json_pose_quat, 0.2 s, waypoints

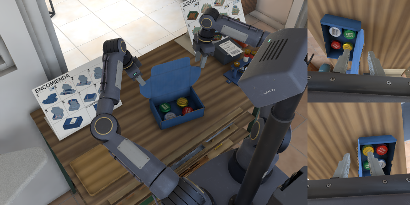R 524 -277 212, 3 10 -99, -97 26 0, 37. L 592 2 218, -6 -39 -92, 99 -14 -1, 38. Base. Camera -222 480 1150, 55 -36 -76, -59 -81 -3
{"right": {"position": [0.524, -0.277, 0.212], "rotation": [0.042, -0.607, 0.793, 0.033], "gripper": 0.037}, "left": {"position": [0.592, 0.002, 0.218], "rotation": [0.129, 0.740, 0.641, -0.156], "gripper": 0.038}, "base": [0.000, 0.000, 0.000]}

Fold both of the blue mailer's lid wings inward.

{"left": {"position": [0.599, 0.001, 0.216], "rotation": [0.123, 0.779, 0.595, -0.157]}}
